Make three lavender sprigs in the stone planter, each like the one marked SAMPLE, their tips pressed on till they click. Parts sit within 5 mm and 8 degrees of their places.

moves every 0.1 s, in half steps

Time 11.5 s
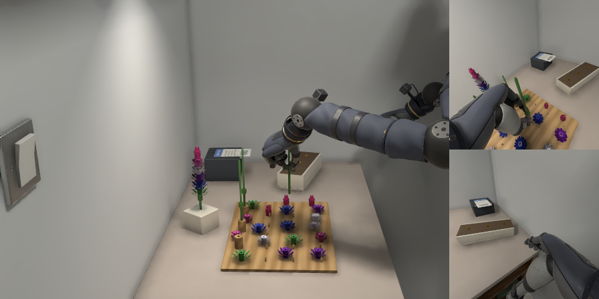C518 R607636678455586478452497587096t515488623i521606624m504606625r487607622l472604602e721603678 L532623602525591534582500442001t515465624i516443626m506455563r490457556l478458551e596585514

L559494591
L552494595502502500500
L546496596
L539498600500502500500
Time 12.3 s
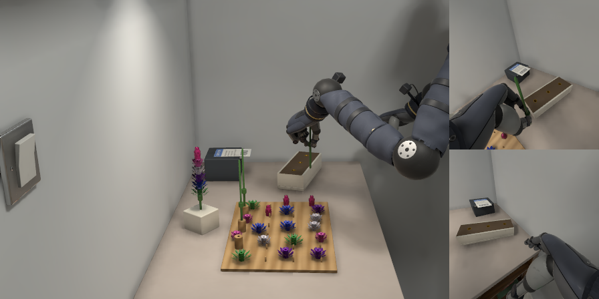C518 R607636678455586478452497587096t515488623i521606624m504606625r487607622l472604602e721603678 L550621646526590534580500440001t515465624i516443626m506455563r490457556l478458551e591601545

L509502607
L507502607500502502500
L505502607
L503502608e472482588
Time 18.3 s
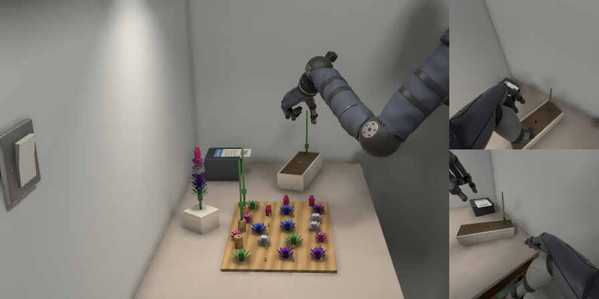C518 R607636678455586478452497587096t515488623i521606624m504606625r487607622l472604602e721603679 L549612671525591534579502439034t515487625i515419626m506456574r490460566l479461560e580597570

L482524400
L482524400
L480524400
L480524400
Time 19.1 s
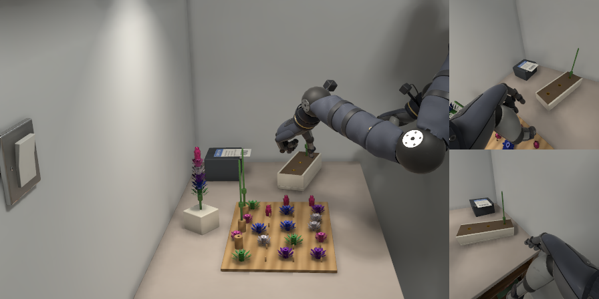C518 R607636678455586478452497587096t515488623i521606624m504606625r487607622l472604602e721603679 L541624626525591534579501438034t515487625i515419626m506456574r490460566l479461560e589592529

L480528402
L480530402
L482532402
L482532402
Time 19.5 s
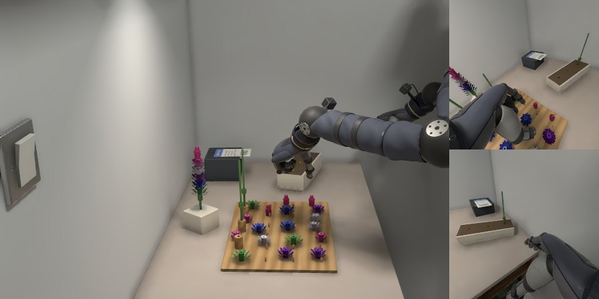C518 R607636678455586478452497587096t515488623i521606624m504606625r487607622l472604602e721603679 L537630605526590534579501438034t515487625i515419626m506456574r490460566l479461560e595584514

L482532402
L482534402
L480534402
L481534404498500498500
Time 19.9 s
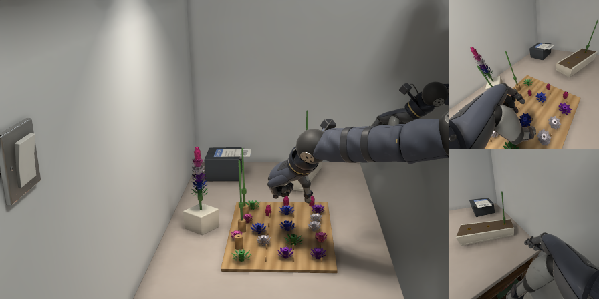C518 R607636678455586478452497587096t515488623i521606624m504606625r487607622l472604602e721603679 L532637583526590534579501438034t515487625i515419626m506456574r490460566l479461560e600577505

L483534405
L486540417
L490544437
L495540466
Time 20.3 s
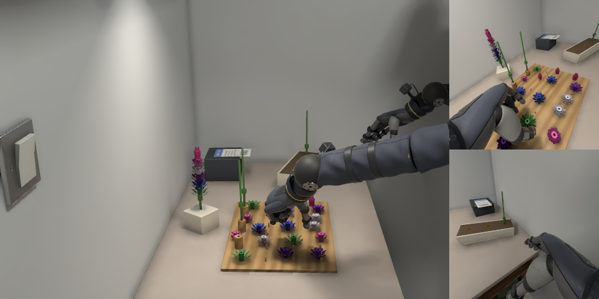C518 R607636678455586478452497587096t515488623i521606624m504606625r487607622l472604602e721603678 L530646567526590534579500438034t515487625i515419626m506456574r490460566l479461560e603577504

L498532490
L500516500
L500504500
L500500500
hold
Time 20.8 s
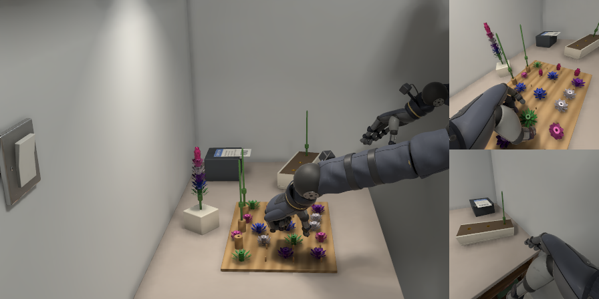C518 R607636678455586478452497587096t515488623i521606624m504606625r487607622l472604602e721603678 L529649566526591533579500438034t515487625i515419626m506456574r490460566l479461560e603580505

L500502502
L500516502
L500530500
L500530500
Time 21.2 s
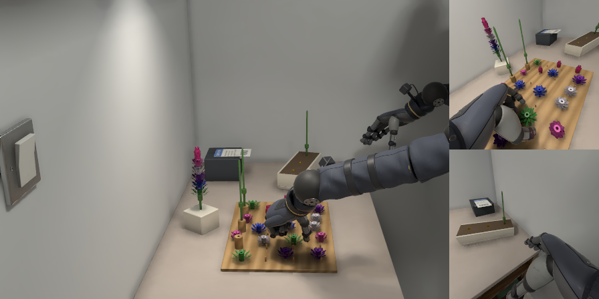C518 R607636678455586478452497587096t515488623i521606624m504606625r487607622l472604602e721603678 L529654566526591533579500438034t515487625i515419626m506456574r490460566l479461560e603582507

L500522500
L500512500
hold
L500500500
Lt500494500i500504500
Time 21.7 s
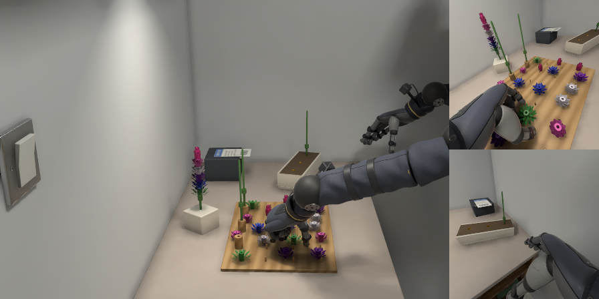C518 R607636678455586478452497587096t515488623i521606624m504606625r487607622l472604602e721603678 L529656566526591533579500438034t515487625i515419626m506456574r490460566l479461560e603584509

Lt500493500i500510500
Lt500494500i500505500
Lt500499499i500502499
Lt500494499i500505499m500500499r500500499l500500499
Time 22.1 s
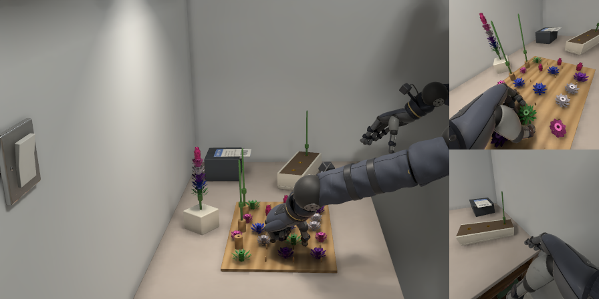C518 R607636678455586478452497587096t515488623i521606624m504606625r487607622l472604602e721603678 L529656566526591533579500438029t515483625i515423626m506456574r490460566l479461560e603584509

Lt501490498i501510498m500500497r500500497l500500497
Lt501488498i501512498
Lm500500497r500500497l501500497
Lt500488498m500500497r500500497
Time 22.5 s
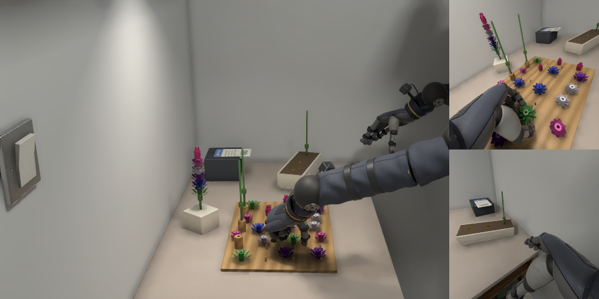C518 R607636678455586478452497587096t515488623i521606624m504606625r487607622l472604602e721603678 L529656566526591533579500438027t515482624i515424625m506456571r490460563l479461556e603584509

Lm500500497r500500497l501499498
Li501512498m500500497r500500497l500500498
L500496500
L500474500m500500497r500499497l500500498
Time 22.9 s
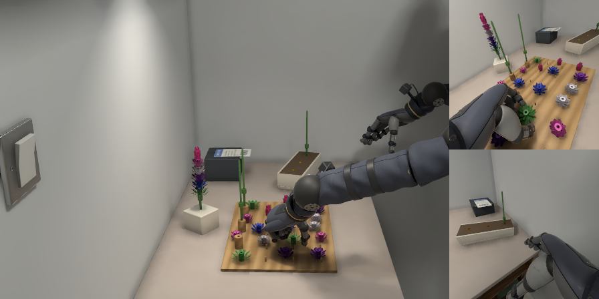C518 R607636678455586478452497587096t515488623i521606624m504606625r487607622l472604602e721603678 L529656566526591533579500438026t515482624i515424625m506456568r490460560l479460554e603584508

L501448504
L505426523m500500497r500499498l500499498
L508416547e490450472
L514426571m500499498r499499499l500499499
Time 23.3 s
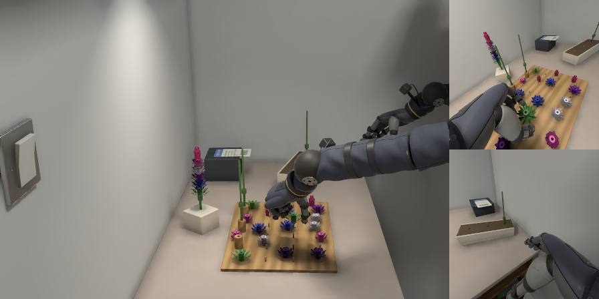C518 R607636678455586478452497587096t515488623i521606624m504606625r487607622l472604602e721603678 L530641571526591533579500438026t515482624i515424625m506456564r490459557l478459552e602575503

L518440588
L519448596
L519450596r500499499
L519450596
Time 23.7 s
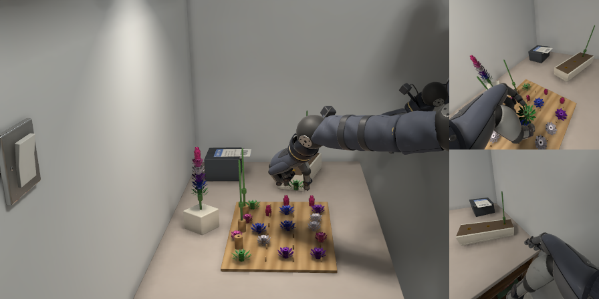C518 R607636678455586478452497587096t515488623i521606624m504606625r487607622l472604602e721603678 L534629592526591533579500438027t515482624i515424625m506455563r490458557l478459551e597574505

L519450596502500500500
L519452596
L520454598
L520458600
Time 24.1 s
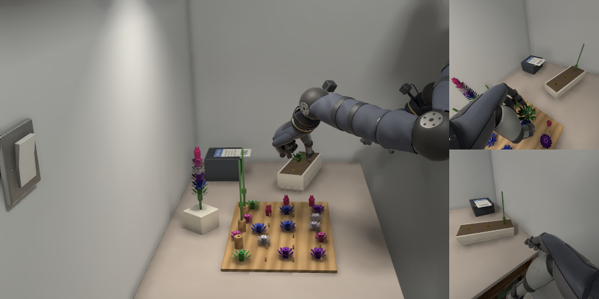C518 R607636678455586478452497587096t515488623i521606624m504606625r487607622l472604602e721603678 L539618613526590533579500438027t515482624i515424625m506455563r490457556l478459551e590582515

L520462600
L521464602
L521468604
L521472604
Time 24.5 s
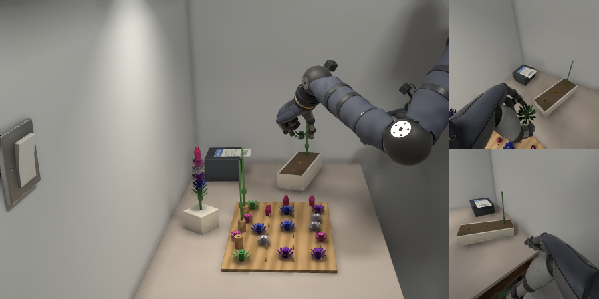C518 R607636678455586478452497587096t515488623i521606624m504606625r487607622l472604602e721603678 L543610635527590533579500438027t515482624i515424625m506455563r490457556l478459551e582589533

L521476604t499489498l500499500
L521482606
L521486606
L521488606
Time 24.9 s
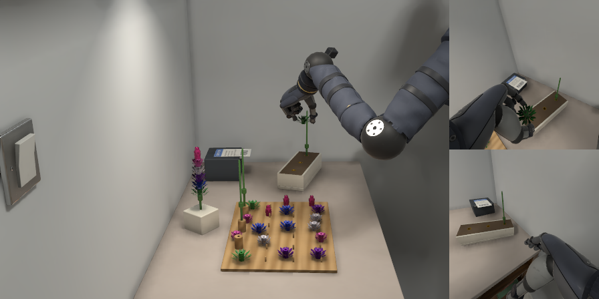C518 R607636678455586478452497587096t515488623i521606624m504606625r487607622l472604602e721603678 L547607656527590533579500438027t514482624i515424625m506455563r490457556l478458551e576593555

L521490606
L521492606
L521492606
L520494600
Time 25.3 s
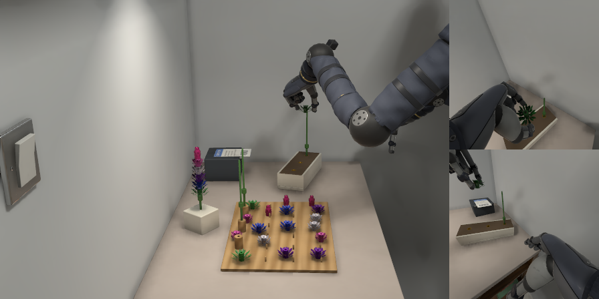C518 R607636678455586478452497587096t515488623i521606624m504606625r487607622l472604602e721603678 L553604682527590533578499438027t514482624i515424625m506455563r490457556l478458551e575592578

L520496588
L513502561
L507506533
L503506512
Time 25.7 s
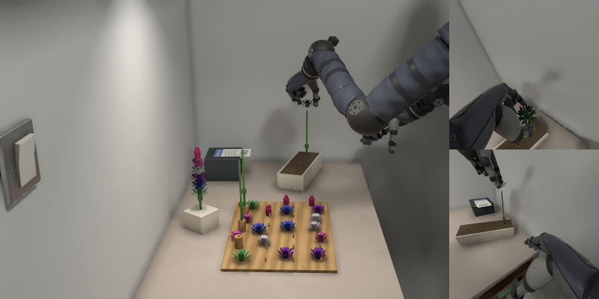C518 R607636679455586478452497587096t515488623i521606624m504606625r487607622l472604602e721603678 L556605697527591533578500438027t514482624i515424625m506455563r490457556l478458551e577590591

hold
hold
hold
L500506500
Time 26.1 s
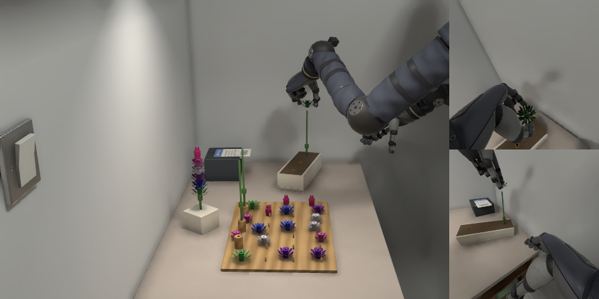C518 R607636679455586478452497587096t515488623i521606624m504606625r487607622l472604602e721603678 L556605697526590533579500438027t514482624i515424625m506455563r490457556l478458551e577590591

L498512500
L498518500
L500522500
L502524500
